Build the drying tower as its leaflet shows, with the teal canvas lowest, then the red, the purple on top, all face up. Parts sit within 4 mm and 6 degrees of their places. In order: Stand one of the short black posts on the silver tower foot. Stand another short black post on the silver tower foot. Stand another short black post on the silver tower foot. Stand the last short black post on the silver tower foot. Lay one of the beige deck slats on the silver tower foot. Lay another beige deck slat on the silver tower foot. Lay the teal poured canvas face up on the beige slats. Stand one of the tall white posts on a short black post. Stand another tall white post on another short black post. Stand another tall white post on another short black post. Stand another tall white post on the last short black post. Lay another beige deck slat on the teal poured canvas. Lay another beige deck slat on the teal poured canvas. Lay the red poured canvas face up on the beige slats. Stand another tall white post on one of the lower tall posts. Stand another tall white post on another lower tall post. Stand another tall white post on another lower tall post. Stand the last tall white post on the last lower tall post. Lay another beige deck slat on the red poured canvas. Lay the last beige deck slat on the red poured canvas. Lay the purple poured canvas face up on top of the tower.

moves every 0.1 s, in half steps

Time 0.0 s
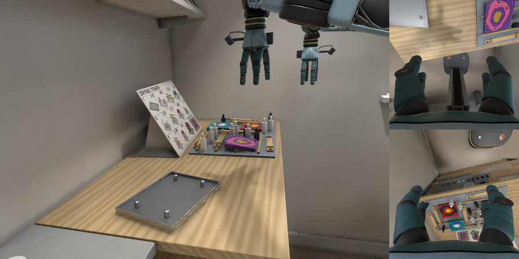C515 R621527536500600500452500412112t519434631i519566631m481566631r481434631e696477522 L545514451500600500548500588112t519566631i519434631m481434631r481566631e552474376

R502498496 L500500497
B501501503
B502503511
B504507522
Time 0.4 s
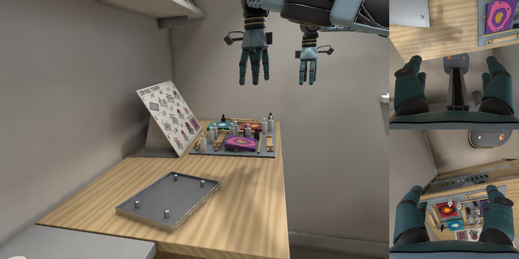C515 R618527535500600500454500411112t519434631i519566631m481566631r481434631e694477522 L543514449500600500546500589112t519566631i519434631m481434631r481566631e552474375

L498500494 B505511534
B507514544
B509517554
B510520563
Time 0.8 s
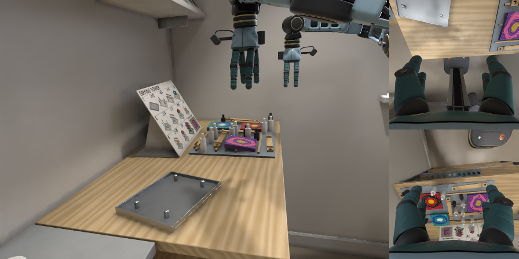C515 R594527524500600500466500406112t519434631i519566631m481566631r481434631e674477522 L532514428500600500534500594112t519566631i519434631m481434631r481566631e551475359

B511522570
L502498496 B512524576
B513525580
B513526583
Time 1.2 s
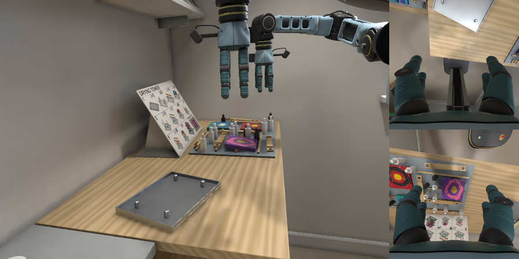C515 R560527501500600500487500401112t519434631i519566631m481566631r481434631e640477516 L520514394500600500513500599112t519566631i519434631m481434631r481566631e554474330

B513527584
B513527584
B512526581
B511524577
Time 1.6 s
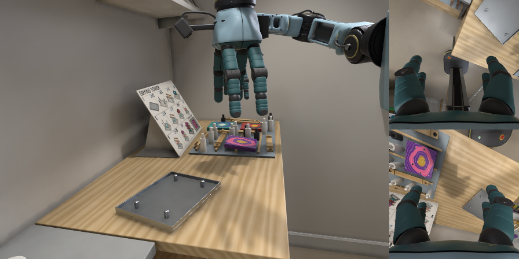C515 R530527467500600500511500401112t519434631i519566631m481566631r481434631e604477501 L516514354500600500489500599112t519566631i519434631m481434631r481566631e564474300

B511522571
B510520564
B509518556
B508515547
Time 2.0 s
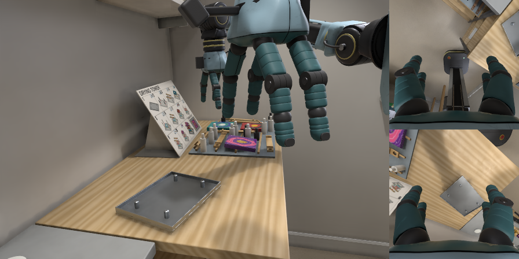C515 R514527441500600500527500404112t519434631i519566631m481566631r481434631e578477484 L519514327500600500474500596112t519566631i519434631m481434631r481566631e576474279

B506511536
B504507524
B502504513
R503500505
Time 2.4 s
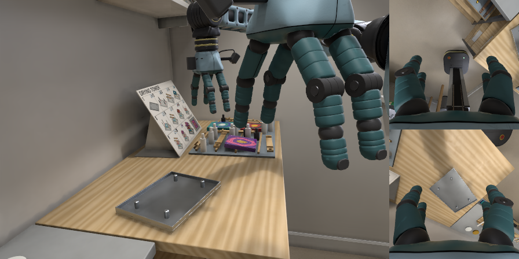C515 R508526427500600500534500406112t519434631i519566631m481566631r481434631e569477475 L522514314500600500466500594112t519566631i519434631m481434631r481566631e583474270

hold
hold
hold
hold
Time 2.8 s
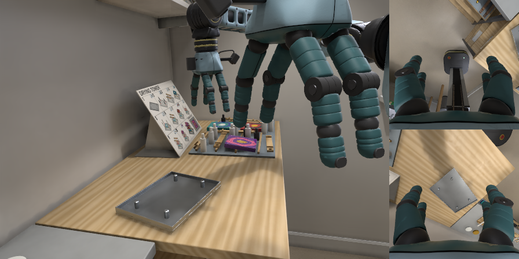C515 R508527428500600500534500406112t519434631i519566631m481566631r481434631e569477475 L522514314500600500466500594112t519566631i519434631m481434631r481566631e583474270

hold
hold
hold
R503498500500502500500
R500500507502508499500
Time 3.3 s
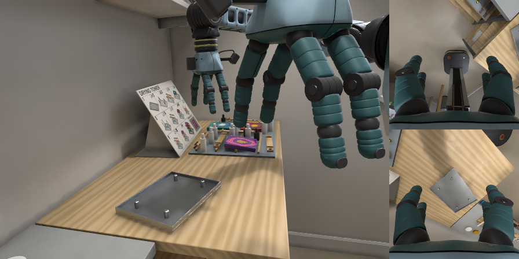C515 R508527428500600500534500406112t519434631i519566631m481566631r481434631e569477475 L522514314500600500466500594112t519566631i519434631m481434631r481566631e583474270

R498500518503518500500e503488498
R494502536506534501500e508480497
R490502559508552501500e516472498
R489502584511570502500e527464500
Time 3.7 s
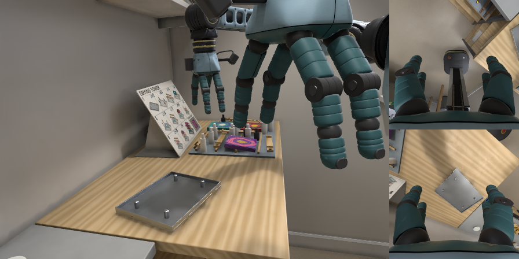C515 R507527432501600502520502402112t519434631i519566631m481566631r481434631e570475475 L522514314500600500466500594112t519566631i519434631m481434631r481566631e583474270

R488500611512588504500e534458500
R495496641512604506500e546456502
R507494672514622510500e560456504
R526492700514636512500e573460507
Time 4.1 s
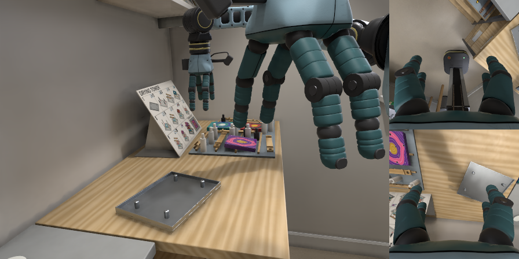C515 R505527451501600507471507404112t519434631i519566631m481566631r481434631e576469475 L522514314500600500466500594112t519566631i519434631m481434631r481566631e583474270

R550492722510648515500e585468509
R579494739508656519500e596478511
R609504744506662518500e602492513
R642518738503664518500e607504512
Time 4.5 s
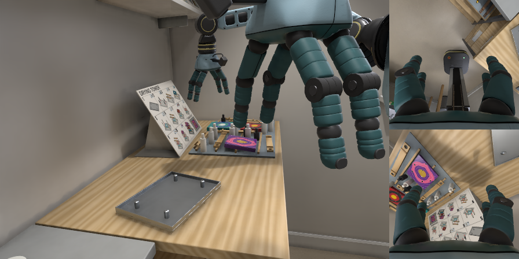C515 R513527485499599510412504453112t519434631i519566631m481566631r481434631e590465477 L522514314500600500466500594112t519566631i519434631m481434631r481566631e583475270

R667534722499662516500e609518511
R686552697495654513500e606528508
R693568665493644510500e599538505
R690580630490628507500e590542502
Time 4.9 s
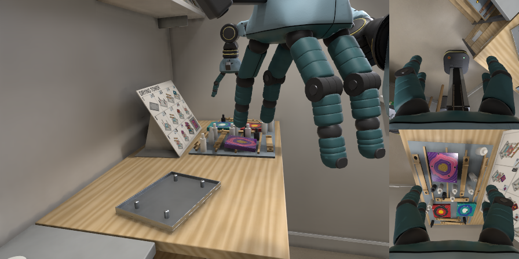C515 R538533517499600508406496533112t519434631i519566631m481566631r481434631e607468478 L522514314500600500466500594112t519566631i519434631m481434631r481566631e583475270

R676584596488612504500e577546502
R652580566488592501500e563542499
R621568542490572500500
R583550524494548499500
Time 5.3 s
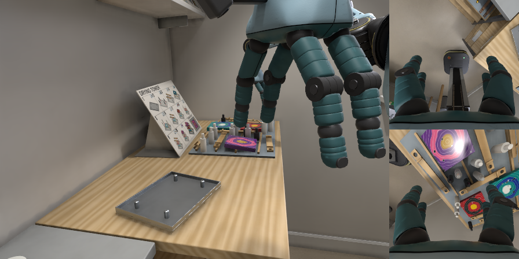C515 R562546530499600501436499577112t519434631i519566631m481566631r481434631e618475478 L522514314500600500466500594112t519566631i519434631m481434631r481566631e583475270

R550530511497528500500
hold
hold
hold
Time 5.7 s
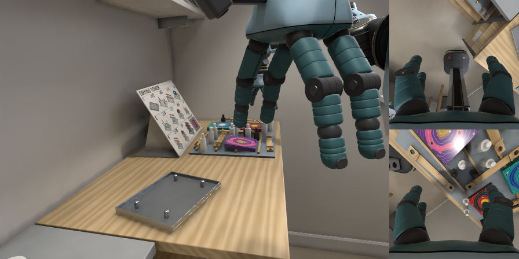C515 R568549531500600500445500584112t519434631i519566631m481566631r481434631e621476478 L522514314500600500466500594112t519566631i519434631m481434631r481566631e583475270

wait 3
R503496498
hold
R505496497
hold
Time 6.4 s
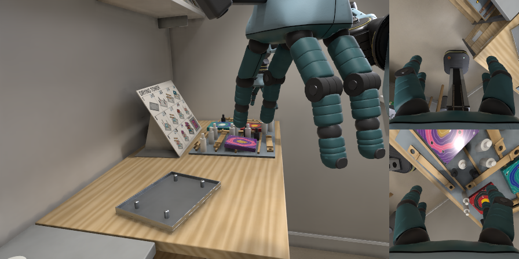C515 R568549531500600500446500584112t519434631i519566631m481566631r481434631e621476478 L522514314500600500466500594112t519566631i519434631m481434631r481566631e583475270

hold
hold
R503496500
R503494500
hold
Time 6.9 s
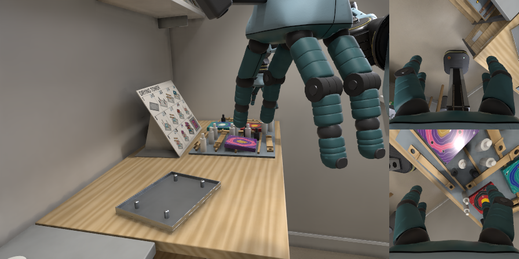C515 R569549531500600500445500584112t519434631i519566631m481566631r481434631e621476478 L522514314500600500466500594112t519566631i519434631m481434631r481566631e583475270

R502494499
R503498498
R503502498
R503506498
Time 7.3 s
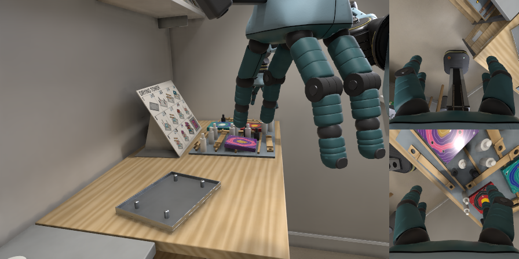C515 R569549531500600500445500584112t519434631i519566631m481566631r481434631e621475478 L522514314500600500466500594112t519566631i519434631m481434631r481566631e583475270

R502508499
R502510499
R502512499
R503512498
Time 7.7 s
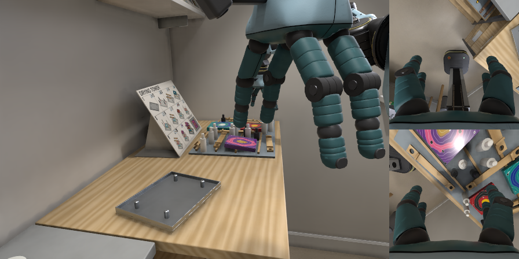C515 R568551531500600500445500584112t519434631i519566631m481566631r481434631e621476478 L522514314500600500466500594112t519566631i519434631m481434631r481566631e583475270

R503514498
R503516498
R502516499
R502518499
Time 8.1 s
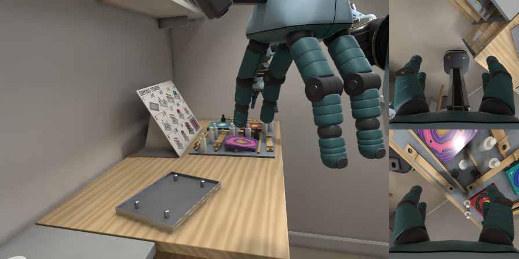C515 R569553531500600500445500584112t519434631i519566631m481566631r481434631e621477478 L522514314500600500466500594112t519566631i519434631m481434631r481566631e583475270

R502518499t500506500i500494500m500494500r500506500
R502518499t500512500i500488500m500488500r500512500
R503518498t500512500
R504518499t500511500i500489500m500489500r500511500
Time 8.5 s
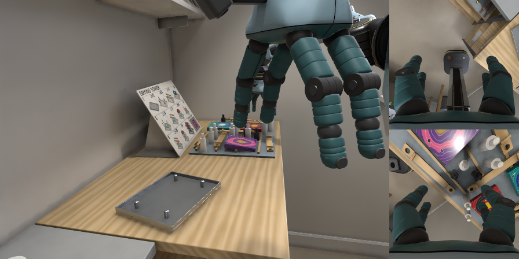C515 R569556531500600500445500584093t519446631i519555631m481555631r481445631e620478479 L522514314500600500466500594112t519566631i519434631m481434631r481566631e583475270

R504516499t500511500i500489500m500489500r500511500
R503516500t500511500i500489500m500489500r500511500
R502514499t500511500i500489500m500489500r500511500
R502514499t500511500i500489500m500489500r500511500
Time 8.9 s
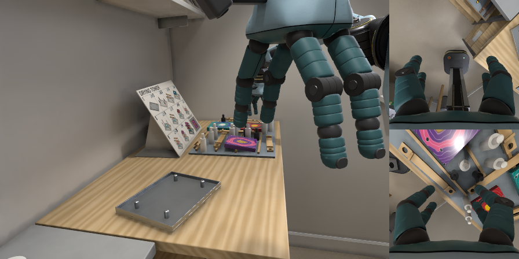C515 R569559531500600500445500584067t519459631i519543632m481543632r481457632e620479479 L522514314500600500466500594112t519566631i519434631m481434631r481566631e583475270

R502512499t500511500i500489500m500489500r500511500
R503512498t500512500i500489500m500489500r500511500
R503510498t500512500i500489500m500489500r500511500
R503510498t500513500i500488500m500488500r500512500
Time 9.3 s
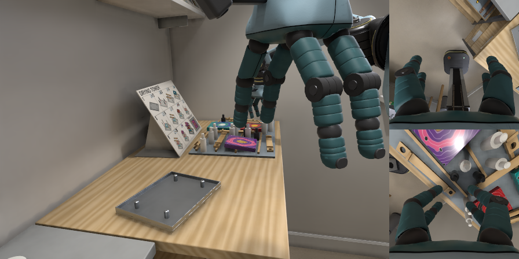C515 R569561531500600500445500584041t519474632i519530632m481530632r481470632e619480479 L522514314500600500466500594112t519566631i519434631m481434631r481566631e583475270

R502508499t500506499i500487499m500487499r500513499
R502508499t500506499i500494499m500494499r500506499
R502506499t500503500i500494500m500494500r500506500
R502506499t500503500i500495499m500495499r500505499
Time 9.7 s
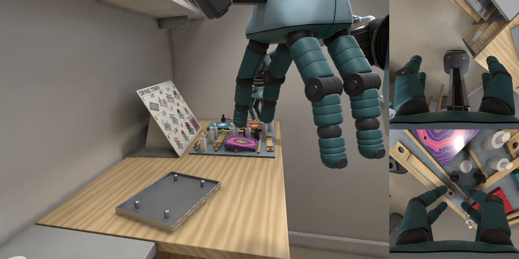C515 R568562531500600500445500584024t519481631i519521631m481521631r481479631e619480480 L522514314500600500466500594112t519566631i519434631m481434631r481566631e583475270

Rt500511496i500482494m500482494r500518494
Rt500505499i500493498m500493498r500507498
R504500499t500498501i500502501m500502501r500498501
Ri500507503m500507503r500493503
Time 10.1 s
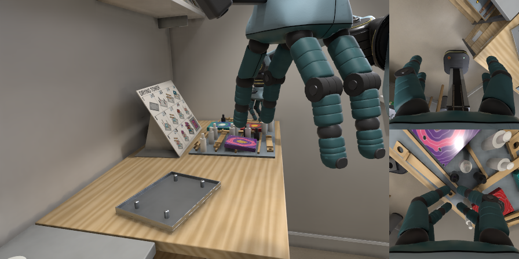C515 R569563531500600500445500584013t519485630i519514630m481514630r481486630e619481480 L522514314500600500466500594112t519566631i519434631m481434631r481566631e583475270

hold
hold
R498514497
R495530496
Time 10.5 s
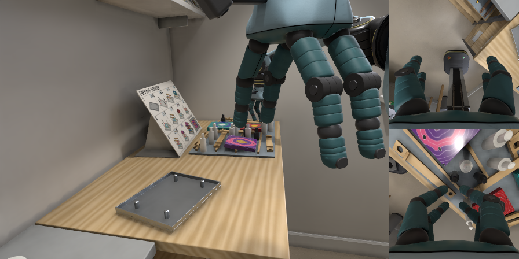C515 R569564531500600500445500584019t519482631i519517631m481518631r481483631e619481480 L522514314500600500466500594112t519566631i519434631m481434631r481566631e583475270

R493548497500498500500
R496554498
R499550498
R502540499500500500500
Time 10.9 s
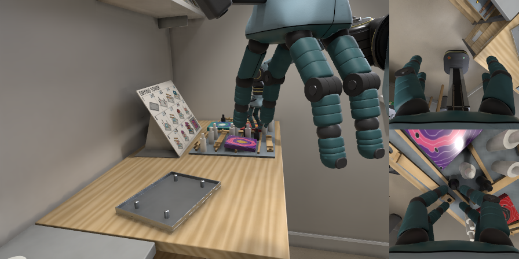C515 R568572531500600500445500583020t519482631i519518631m481518631r481482631e617484481 L522514314500600500466500594112t519566631i519434631m481434631r481566631e583475270

R503524498
hold
hold
Rt500505500i500495500m500495500r500505500
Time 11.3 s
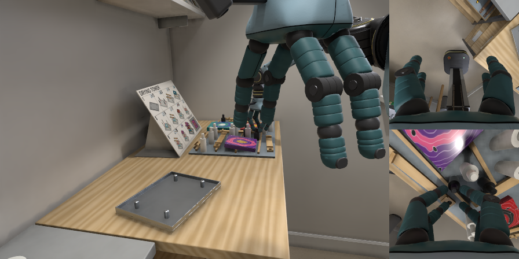C515 R568574531500600500445500584019t519482631i519517631m481518631r481483631e616485482 L522514314500600500466500594112t519566631i519434631m481434631r481566631e583475270

hold
Rt500505500i500495500m500495500r500505500
hold
Rt500505499i500494498m500494498r500506498
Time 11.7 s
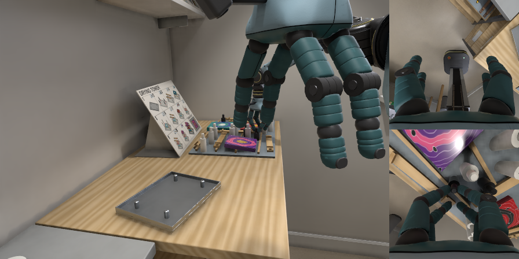C515 R568574531500600500445500584010t519487631i519513631m481512631r481488631e616485482 L522514314500600500466500594112t519566631i519434631m481434631r481566631e583475270

Rt500509496i500486494m500487494r500513494
Rt500513494i500480490m500482491r500518491
Ri500481491m500486493r500514493
Ri500481491m500487494r500513494
hold
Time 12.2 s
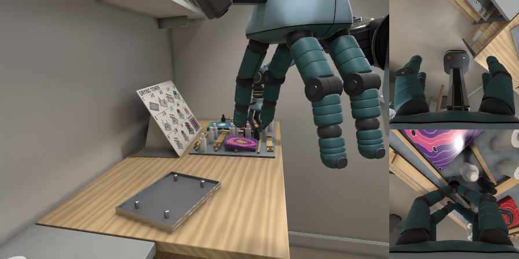C515 R568574531500600500445500584006t519489630i519512631m481506628r481495629e616485482 L522514314500600500466500594112t519566631i519434631m481434631r481566631e583475270

Rm500488494
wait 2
R502474499
R502446499
R499404496
R490376490
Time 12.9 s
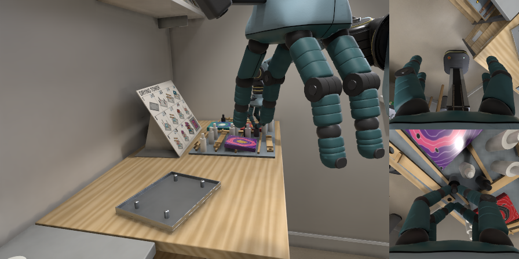C515 R567568531500600500445500584006t519489630i519512631m481506628r481495629e617483481 L522514314500600500466500594112t519566631i519434631m481434631r481566631e583475270

R461372469
R426390444
R391430423
R370468406
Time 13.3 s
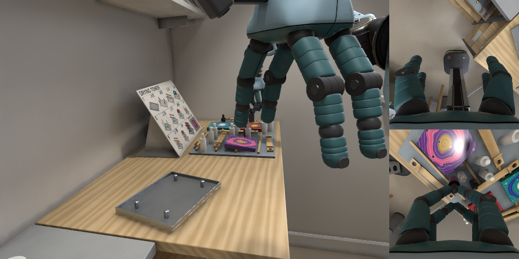C515 R559551525500600500445500584006t519489630i519512631m481506628r481495629e617476479 L522514314500600500466500594112t519566631i519434631m481434631r481566631e583475270

R358494397
R356508394
R356510391
R357512388
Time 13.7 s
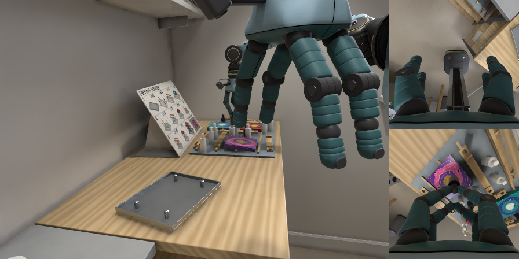C515 R537551510501600500445500584006t519489630i519512631m481506628r481495629e605476481 L522514314500600500466500594112t519566631i519434631m481434631r481566631e583475270

R361514383
R366514377
R373516369
R381514364
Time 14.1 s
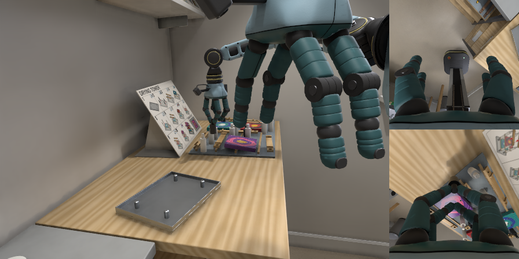C515 R516553492501600500445500584006t519489630i519512631m481506628r481495629e590481482 L522514314500600500466500594112t519566631i519434631m481434631r481566631e583474270

R394514354
R404514347
R417516338
R430516332
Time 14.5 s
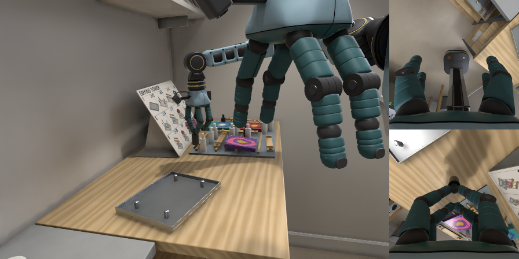C515 R500556470501600500445500584006t519489630i519512631m481506628r481495629e575491480 L522514314500600500466500594112t519566631i519434631m481434631r481566631e583474270

R443514327
R458514324
R468514319e417552446
R472514319e414552434
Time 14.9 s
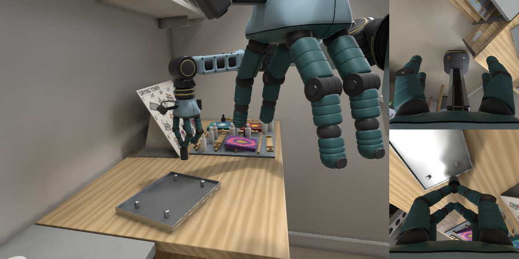C515 R492558443501600500445500584006t519489630i519512631m481506628r481495629e562500473 L522514314500600500466500594112t519566631i519434631m481434631r481566631e583474270

R475516319
R476520321
R477526325
R481532335
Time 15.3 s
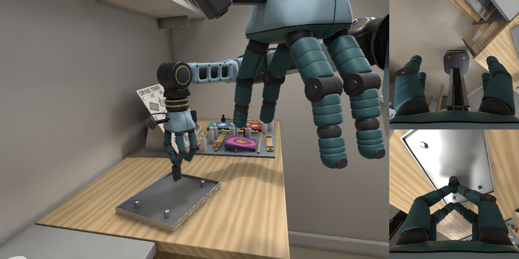C515 R487562416501600500445500584006t519489630i519512631m481506628r481495629e549508461 L522514314500600500466500594112t519566631i519434631m481434631r481566631e583474270

R485530361
R490526392
R494518433
hold
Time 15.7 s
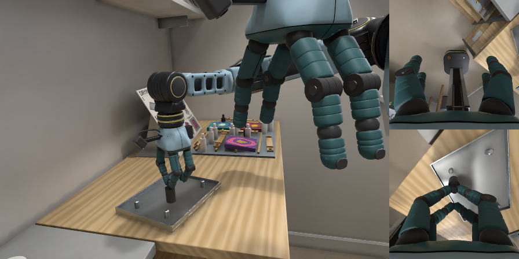C515 R485566398501600500445500584006t519489630i519512631m481506628r481495629e542513449 L522514314500600500466500594112t519566631i519434631m481434631r481566631e583474270

hold
hold
hold
hold
R500500497
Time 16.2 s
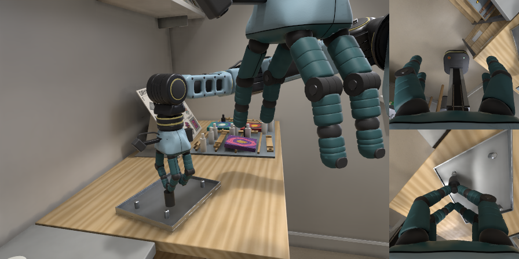C515 R485567396500600500445500584006t519489630i519512631m481506628r481495629e541514448 L522514314500600500466500594112t519566631i519434631m481434631r481566631e583474270

R497502495
R495504493
R493504493
R493506493i500480491
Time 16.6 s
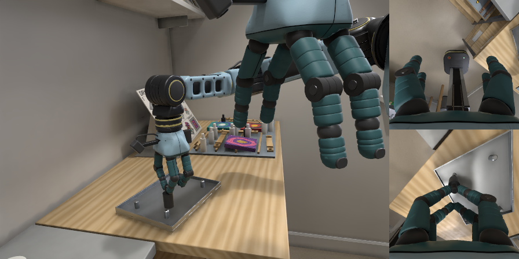C515 R484567396500600500445500583006t519489630i519512631m481506628r481495629e541514447 L522514314500600500466500594112t519566631i519434631m481434631r481566631e583474270

R493508493
R494510495
R497512495
R499512498
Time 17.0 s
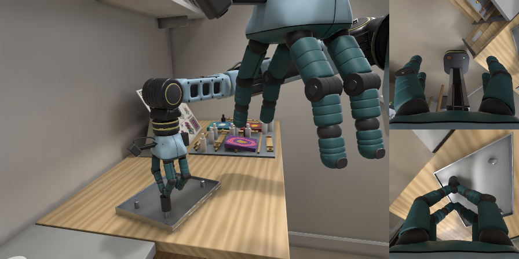C515 R482569395500600500445500584006t519489630i519511631m481506628r481495629e540514445 L522514314500600500466500594112t519566631i519434631m481434631r481566631e583474270

R502512499
R502514499
R502514499
R502514499
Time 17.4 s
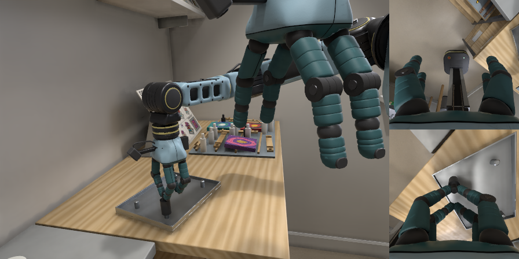C515 R482571395500600500445500584006t519489630i519511631m481506628r481495629e540515445 L522514314500600500466500594112t519566631i519434631m481434631r481566631e583474270

R504514499
R504514499
R504514499
R502512499
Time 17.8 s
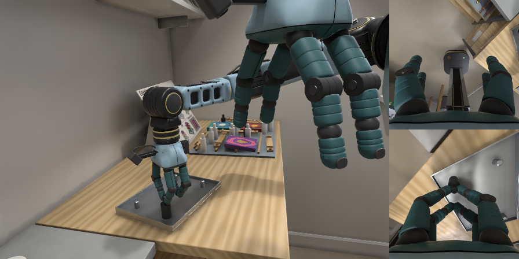C515 R482574395500600500445500584006t519489630i519511631m481506628r481495629e541516445 L522514314500600500466500594112t519566631i519434631m481434631r481566631e583474270

hold
hold
hold
hold
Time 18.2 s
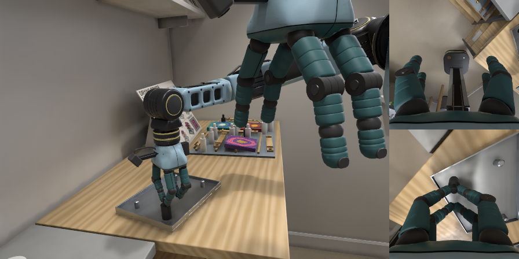C515 R482574395500600500445500584006t519489630i519511631m481506628r481495629e541516445 L522514314500600500466500594112t519566631i519434631m481434631r481566631e583474270

R502500499
hold
hold
hold
Rt500509497i500483492m500489495r500511495
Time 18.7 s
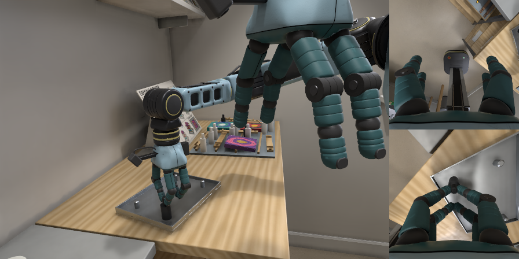C515 R482574395500600500445500584006t518489630i519511631m481506628r481495629e541516445 L522514314500600500466500594112t519566631i519434631m481434631r481566631e583474270

Rt500504499i500493497m500496498r500504498
Rt500499500i500501500m500501500r500499500
Rt500497500i500503500m500503500r500497500
Rt500496500i500505500m500505500r500495500
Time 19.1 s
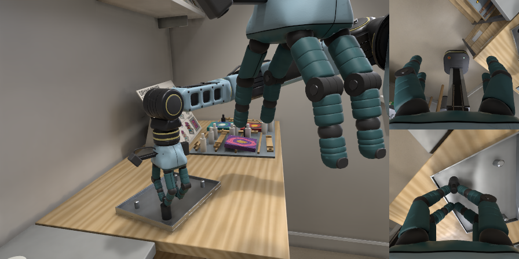C515 R482574395500600500445500584009t518488631i519512631m481507629r481493629e540516444 L522514314500600500466500594112t519566631i519434631m481434631r481566631e583474270

Rt500492500i500508500m500510501r500490501
Rm500510502r500490502
Rt500496500m500508502r500491502
R503494500m500505501
